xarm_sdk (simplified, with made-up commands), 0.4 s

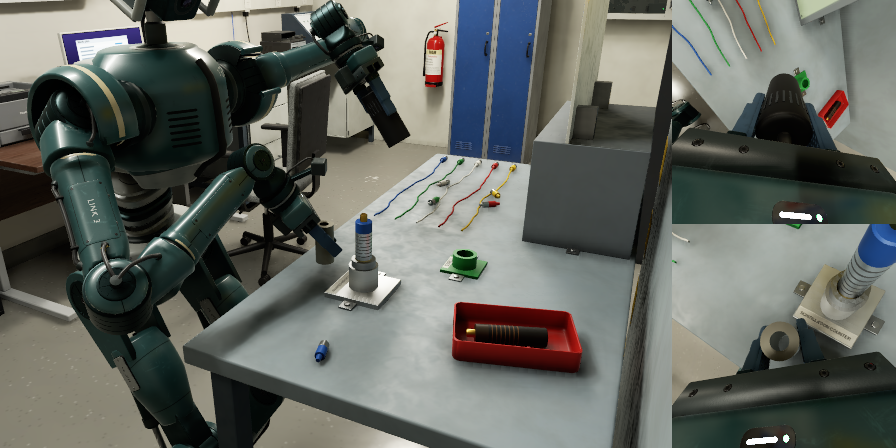R 389 -3 57, 48 43 -77, 66 -75 0, 33. L 392 219 252, 57 -1 -82, 68 -56 48, 49. Base. Camera 845 -855 494, -43 82 -38, 89 46 -1
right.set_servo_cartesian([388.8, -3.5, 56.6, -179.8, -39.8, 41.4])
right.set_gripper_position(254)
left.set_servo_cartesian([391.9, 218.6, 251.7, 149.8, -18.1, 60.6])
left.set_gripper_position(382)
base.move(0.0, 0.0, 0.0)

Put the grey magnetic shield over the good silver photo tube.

right.set_servo_cartesian([413.1, -11.3, 150.7, -179.8, -39.8, 41.0])
right.set_gripper_position(215)
left.set_servo_cartesian([391.7, 218.5, 252.3, 149.8, -18.1, 60.6])
left.set_gripper_position(276)
base.move(0.1, 0.0, 0.0)
